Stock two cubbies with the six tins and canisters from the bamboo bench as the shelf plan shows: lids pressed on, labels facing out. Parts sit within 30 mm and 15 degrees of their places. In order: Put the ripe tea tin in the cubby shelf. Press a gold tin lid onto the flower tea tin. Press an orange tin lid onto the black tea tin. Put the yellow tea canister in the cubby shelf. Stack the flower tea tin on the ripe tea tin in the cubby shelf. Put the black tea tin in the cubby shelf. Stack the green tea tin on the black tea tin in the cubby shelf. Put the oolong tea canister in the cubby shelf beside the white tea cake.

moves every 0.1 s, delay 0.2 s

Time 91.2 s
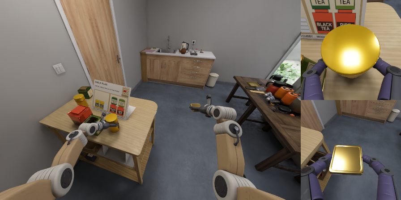C538 R583618381499558582600500501065t500450646i500532646e568607271 L426660382521564573596500472076t500547646i500455647e423604274 E500538

Lt500501500i500499500
Lt500503500i500497500
Lt500505500i500495500
Lt500510500i500489500
Lt500508500
L501498499t500505500i500494500
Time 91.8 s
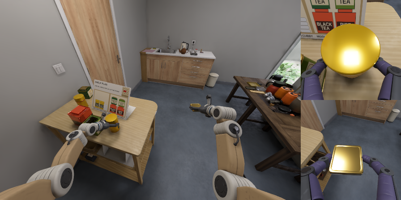C538 R583618381499558582600500501065t500450646i500532646e568607271 L426660382521565573596500472091t500555646i500447647e423604274 E500538

hold
Lt500499500
hold
hold
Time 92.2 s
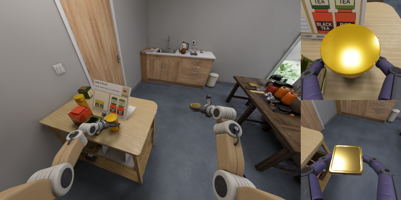C538 R583618381499558582600500501065t500450646i500532646e568607271 L426660382521565573596500472096t500556646i500444647e423604275 E500538

hold
hold
hold
L499498498
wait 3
L500496497
L499493495
L499489491
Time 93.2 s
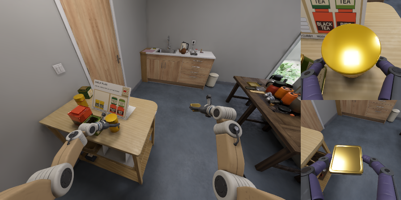C538 R583618381499558582600500501065t500450646i500532646e568607271 L425660382521565573596500472096t500556646i500444647e423604274 E500538

L498484488
L496477484
L495471480
L493465476501500499500
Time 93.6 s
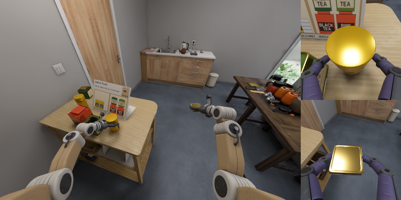C538 R583618381499558582600500501065t500450646i500532646e568607271 L424655378521565573596500472096t500556646i500444647e424608269 E500538

L490462473501499499500t500507500i500494500
L485465473501496500500t500509500i500491500
L480471476502493501500
L476479481503489501500t500504500
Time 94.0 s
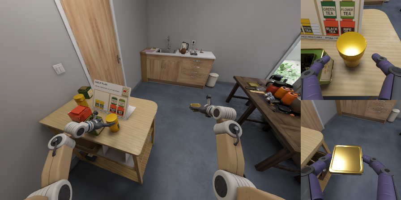C538 R583618381499558582600500501065t500450646i500532646e568607271 L419638366519563575597501475106t500562646i500439647e426612261 E500538

L471484483504485501500
L469488485505483501500
L468490486505482502500e499507476
L467490487505482502500
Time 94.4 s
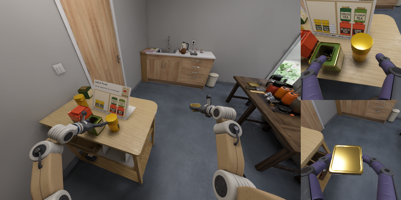C538 R583618381499558582600500501065t500450646i500532646e568607271 L409632360505560580600503492114t500566646i500435647e428615254 E500538

L467490487506481502500
L467491487506481503500
L468491487505481503500
L467491487505481502500
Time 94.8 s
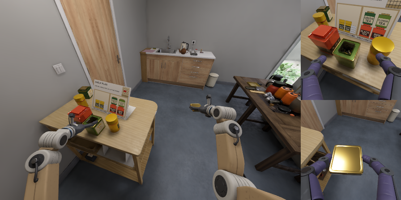C538 R583618381499558582600500501065t500450646i500532646e568607271 L392628354478553582597505523114t500566646i500435647e428617245 E500538

L467491487505481502500
L466491487505481503500
L467491488505481503500
L466491487505480503500
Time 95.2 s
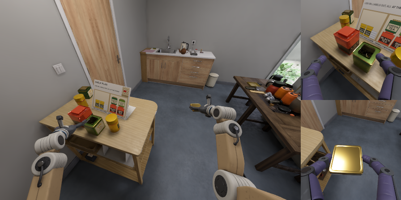C538 R583618381499558582600500501065t500450646i500532646e568607271 L380625349458547578589504545114t500566646i500435647e428617243 E500538

L467491487505481503500
L467492488505481503500e501496518
L468492488505481502500e500495521
L472492490504484502500e500495521
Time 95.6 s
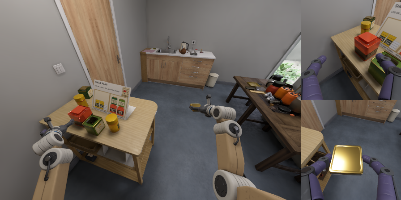C538 R583618381499558582600500501065t500450646i500532646e568607271 L365621344437540567574502568114t500566646i500435647e429616248 E500538

L478493492503487502500e500495518
L486495494502491501500
L493497496501495501500
L497498497
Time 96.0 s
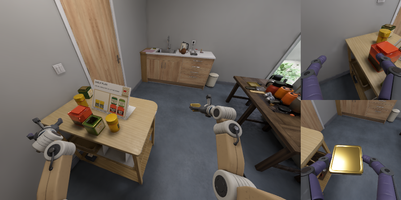C538 R583618381499558582600500501065t500450646i500532646e568607271 L353618340423535554558499582114t500566646i500435647e429614254 E500538

L499498499500499500500
hold
hold
hold
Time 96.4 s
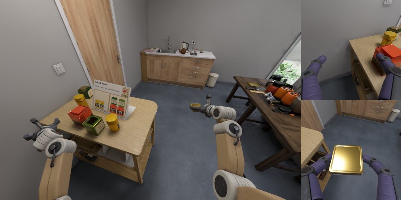C538 R583618381499558582600500501065t500450646i500532646e568607271 L352618339422534552555499584114t500566646i500435647e429614256 E500538

hold
hold
B502497502
B505492505
B508488508
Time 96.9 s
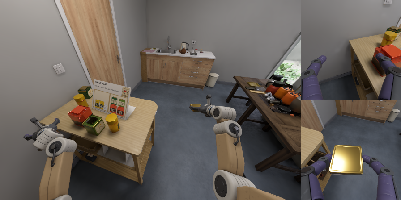C538 R583618382499558582600500501065t500450646i500532646e568607271 L352618339422535552555499584114t500566646i500435647e429614256 E500538

B511484510
B514480512
B516475515
B519472517
